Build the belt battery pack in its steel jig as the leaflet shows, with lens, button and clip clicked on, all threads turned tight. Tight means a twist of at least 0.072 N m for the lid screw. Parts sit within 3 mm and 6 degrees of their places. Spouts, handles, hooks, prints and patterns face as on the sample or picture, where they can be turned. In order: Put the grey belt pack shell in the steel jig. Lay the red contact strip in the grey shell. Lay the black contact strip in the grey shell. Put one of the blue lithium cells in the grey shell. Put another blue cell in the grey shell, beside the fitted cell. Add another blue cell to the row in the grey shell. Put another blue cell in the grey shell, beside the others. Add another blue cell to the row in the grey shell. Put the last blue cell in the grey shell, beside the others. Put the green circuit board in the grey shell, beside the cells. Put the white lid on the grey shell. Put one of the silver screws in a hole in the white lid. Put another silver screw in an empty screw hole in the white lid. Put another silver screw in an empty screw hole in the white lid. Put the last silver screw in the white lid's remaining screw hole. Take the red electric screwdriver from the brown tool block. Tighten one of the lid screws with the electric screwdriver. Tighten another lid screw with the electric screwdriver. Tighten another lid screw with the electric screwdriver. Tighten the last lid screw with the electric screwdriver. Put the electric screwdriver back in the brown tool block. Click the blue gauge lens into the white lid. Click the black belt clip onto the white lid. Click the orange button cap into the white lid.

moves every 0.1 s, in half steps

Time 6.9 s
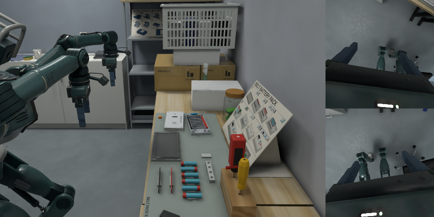C523 R427600465499600501515501401110e404557394 L434598570500600501515501401110e369556606

hold
R500494500 L500494500
R500480500e500482500 L500480500e500482500
R500464500e500464500 L500464500e500464500
R500460500e500458500 L500458500e500458500
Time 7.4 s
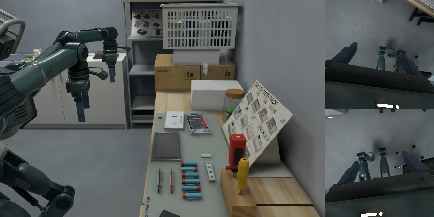C523 R427594465499600501515501401110e404553394 L434592570500600501515501401110e369552606

R500466500e500462500 L500466500e500462500
R500476500e501472498 L500478500e499472502
hold
R500500500 L500500500
hold
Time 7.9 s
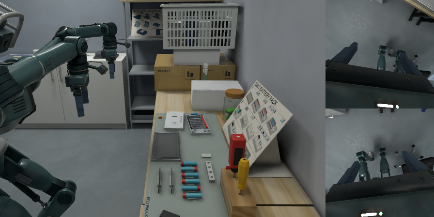C523 R427591465499600501515501401110e404548394 L434588570500600501515501401110e369546606

hold
hold
B505500499
B514501496
B524501494
B534502491
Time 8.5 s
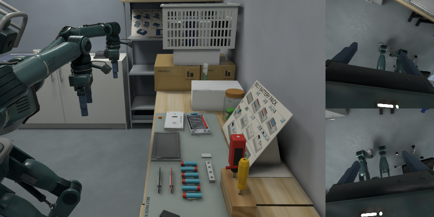C523 R431590465500600501514501401110e408548394 L438588570500600501514501401110e376546607

B544502489
B551502487
B557502485
B561503484
B564503483
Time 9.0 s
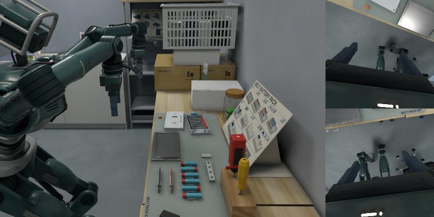C523 R456590465499600501510501400110e431548395 L469588569500600501509501400110e410546609

B566503483
B566502483
B565502483
B561502484
B555503485
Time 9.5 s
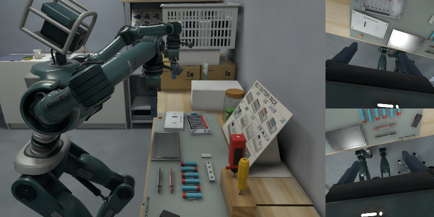C523 R493590462499600501502501400110e460548395 L513588565500600501502501400110e453546610

B548502487
B540502490
B531501492
B522501494
B511501497
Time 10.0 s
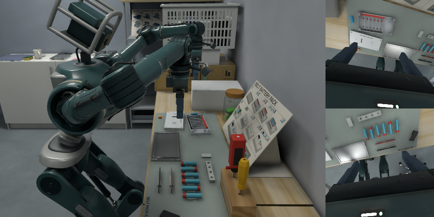C523 R512591460499600501499501400110e477548393 L536588562500600501498501400110e478546608

hold
hold
hold
hold
hold
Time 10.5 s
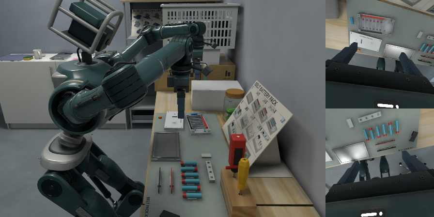C523 R513590460499600501499501400110e477548394 L536588562500600501498501400110e478546609

hold
R497516498500512500460 L500516503500500500460
R495536497500528500460 L504536505500498500460
R493560493500546500460 L506564509500496500460
R490582490500564500460 L506584512500496500460
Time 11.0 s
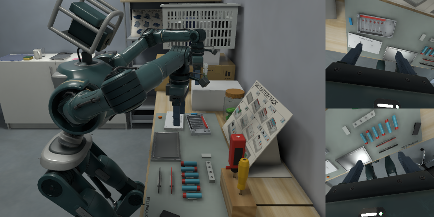C523 R512598459500600501478501402091e477550392 L537596563500600501500501400087e479549610

R488592489500572500460e494520484 L506594512500496500460e505532513
R488594489500574500460e495518487 L506596512500496500460e506530512
R486594488500574500460 L508596513500496500460e507532510
R485594490500572500460 L508596513500496500460e510534507
R487592491500574500460 L508596513500496500463e511536505
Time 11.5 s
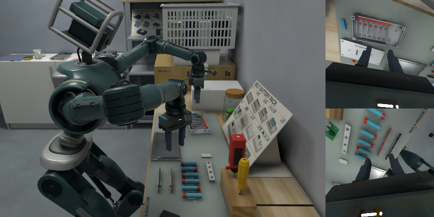C523 R508627456499600501417500445042e477556388 L540625567500600501504501400037e481559613

R488590489501574498467 L507594515500496500500e509534504
R486592488500574500500 L507594515500496500500
R487588491500568500500 L506590512500496500500
R490566493500546500500 L506566509
R493542495500524500500 L503544507
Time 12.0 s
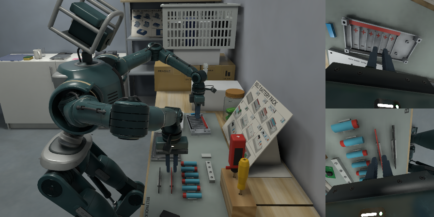C523 R505649453499600501400499498013e480565387 L542647570500600501507501400014e485568613

R497520498500510500500 L500520503
hold
L500500500
hold
L500502500
L501510498
L504520498498498499500
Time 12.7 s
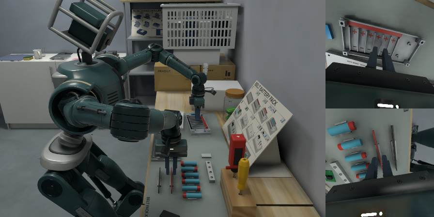C523 R505650453499600501400499501013e480567387 L542649570500600500507501400014e485570613

L504526498
L502528497500500500500e511508491
L501526498e507504493
L500520500e506504495
hold
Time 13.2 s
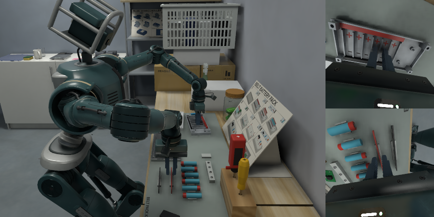C523 R505650453499600501400499501013e480567387 L543657570500600500507500400014e487572612

L500502500
hold
L500500500500500500486
hold
hold
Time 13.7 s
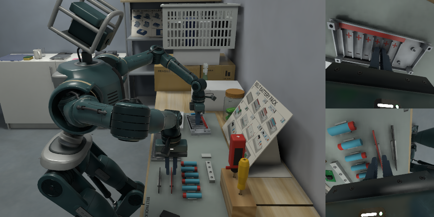C523 R505650453499600501400499501013e480566387 L542657570500600500507500400003e487572612

hold
hold
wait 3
L500488500
L500474500
L498454496
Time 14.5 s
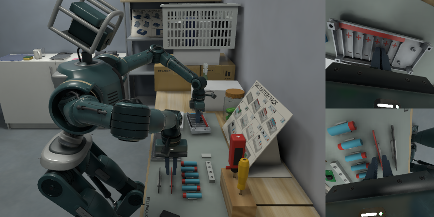C523 R505650453499600501400499501013e480566387 L542653570500600500507500400002e487571612

L492444487
L475448463500502500500
L454460438500504500500
L442476422500504500500e508478486
L440492418499504502500e515480479
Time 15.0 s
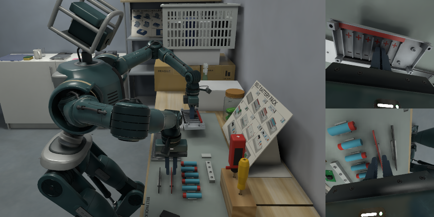C523 R505650453499600501400499501013e480566387 L533643558501600500505500400002e486565612

L439498417499504502500e521482471
L437500416499504502500
L436498418
L436498418499504502500
L439498417
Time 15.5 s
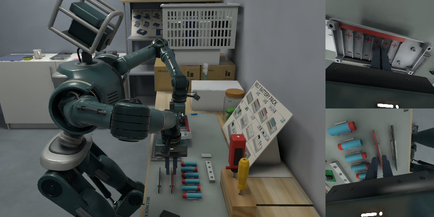C523 R505650453499600501400499501013e480567387 L516643535500600500502500400002e493562602

L439502417500504500500e535486437
L441510421500504500500e535488429
L445518429
L465530456499502502500
L487534484
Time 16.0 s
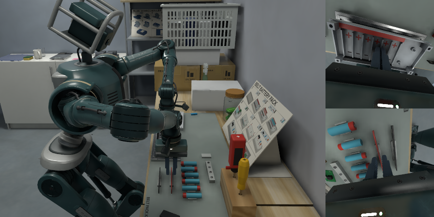C523 R505650453499600501400499501013e480566387 L501647516500600501499501400002e502561584

L497522498
L500508500
hold
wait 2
L502502501
L500506503
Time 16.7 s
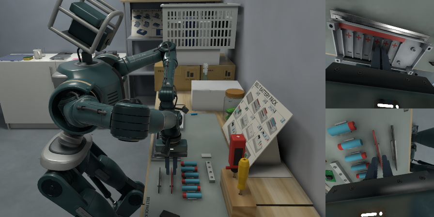C523 R505650453499600501400499501013e480567387 L501651515500600500499500400002e503563583

L499508502
L499508502
L499510502
L500510500
L500510500
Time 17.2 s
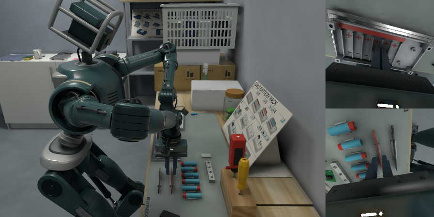C523 R505650453499600501400499501013e480567387 L501654516499600500499500400002e503565583

L500510500
L500506500
L500498500
hold
hold
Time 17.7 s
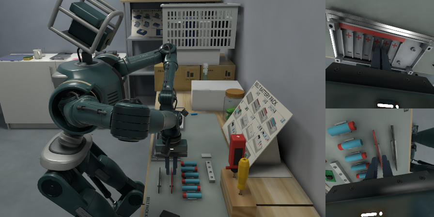C523 R505650453499600501400499501013e480567387 L501654516500600500499500400002e503565583

L500500500
hold
hold
R500508500
R501516498498502499500
R503522500
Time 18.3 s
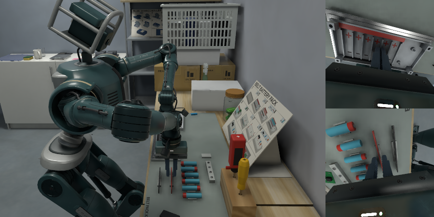C523 R505652453500600500400500501013e481567388 L501655516500600500499500400002e503566583

R502524501
R500522500
R498516499
R500508500
hold
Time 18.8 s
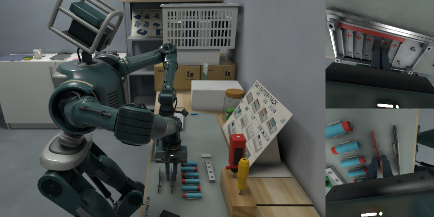C523 R505657453500600500400500502013e482570388 L501655516500600500499500400002e503565583

R500500500
R500500500500500500487 L500500500500502500511
hold
L500500500500500500500
hold
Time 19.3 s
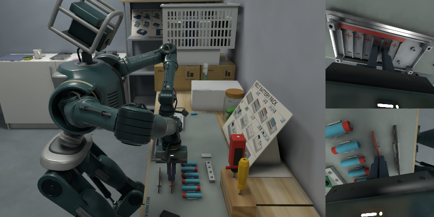C523 R505657453500600500400500502002e482570388 L501655516500600500498500400013e503566583

hold
hold
R500488500 L500488500
R500474500 L500472503500498500500
R500458503 L504460522500484500500
R501446513 L506456546500468500540
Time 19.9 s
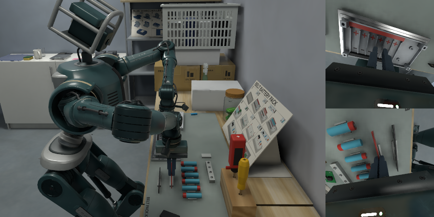C523 R505650454500600500400500502002e481567388 L501648519500600500507500400013e501563586

R502448546e521466532 L512468577500450500540
R503460578 L517488598500438500540
R508480596 L517500608500434500540e434502593
R508494603 L517500608502432501540e427510593
R505500604501500498500 L517500608502432501540e421534591
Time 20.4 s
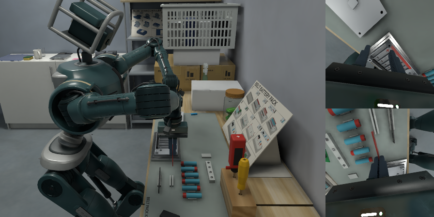C523 R506643477500600499400500502002e493561405 L506645547500600499562500422054e485562611

R506500605 L517502610502432501540e417544583
R508500603 L518502609503432500540e417546569
R508500603 L518502609503432500540
R507500601 L517508608503434500534
R507502601 L515516599500436500500
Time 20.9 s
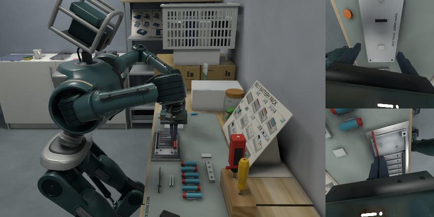C523 R508643505500600500400500502002e503562432 L511646577500600500597500476099e462573629

R507506601 L511530564500454500500
R504512594 L505538528503474500500
R503524561 L501526506
R503530527 L500508500500498500500
R503522507 L500500497500500500500
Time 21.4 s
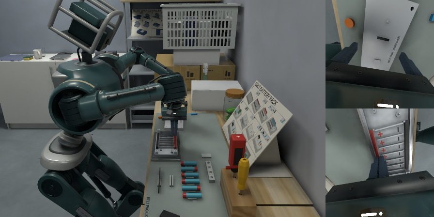C523 R508648523500600500400500502002e505568451 L512652583500600500600500494110e458577631

hold
L500500500
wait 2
R498504499
R497508500
R497510500500500503500
